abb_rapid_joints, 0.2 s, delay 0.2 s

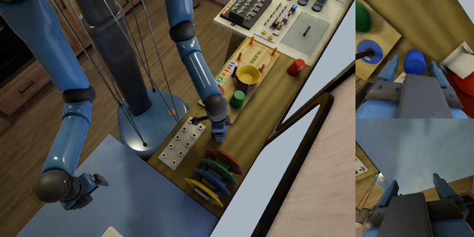R joints 34 7 107 0 -113 -34, 399 -432 943, 0 0 -100, 0 -100 0, 94. L joints -21 11 78 -11 -83 66, 506 98 815, 15 14 -98, 69 -72 0, 82. Torso joints 766. Base. Camera 644 -232 1671, -32 24 -91, 66 75 -3
T_ROB_R: MoveAbsJ [34.1,6.7,106.7,0.0,-113.4,-34.1], vmax, fine, tool0;
T_ROB_R: g_MoveTo 94.0;
T_ROB_L: MoveAbsJ [-20.8,10.6,77.5,-10.8,-83.1,65.5], vmax, fine, tool0;
T_ROB_L: g_MoveTo 81.9;
Set_torso [766.3];
Set_base [0.0,0.0,0.0];

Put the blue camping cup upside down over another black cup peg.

T_ROB_L: MoveAbsJ [-20.8,10.7,77.2,-10.8,-82.8,65.5], vmax, fine, tool0;
T_ROB_L: g_MoveTo 48.8;
Set_base [0.0,-0.1,0.0];
